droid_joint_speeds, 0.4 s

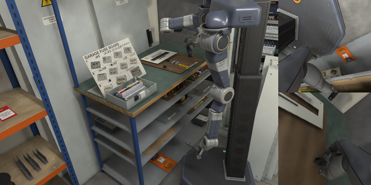R joints 28 75 116 100 -29 -63 -101, 199 -612 900, -8 -6 -99, 60 -80 0, 14, tips 15 26 125, 15 68 126, 6 43 74, -10 40 66, -22 38 59. L joints 38 -9 2 17 70 -37 47, 171 92 513, 72 -58 -38, 49 5 87, 96, tips 15 12 123, 21 -106 124, 4 -106 125, -13 -107 122, -28 -104 102. Torso joints 661. Base. Camera 162 1231 1616, 23 -84 -50, -97 -21 -10

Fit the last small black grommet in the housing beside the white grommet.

[0.00, -0.01, 0.00, -0.01, 0.01, 0.00, 0.00, 0.94, 0.000, 0.015, 0.000, 0.003, -0.018, 0.000, 0.000, 0.000, 0.000, 0.000, 0.000, 0.000, 0.000, 0.000, 0.000, 0.00, 0.00, 0.00, 0.00, 0.00, 0.00, 0.00, 0.00, 0.000, 0.000, 0.000, 0.000, 0.000, 0.000, 0.000, 0.000, 0.000, 0.000, 0.000, 0.000, 0.000, 0.000, 0.000, 0.000, 0.000, 0.000, 0.000]
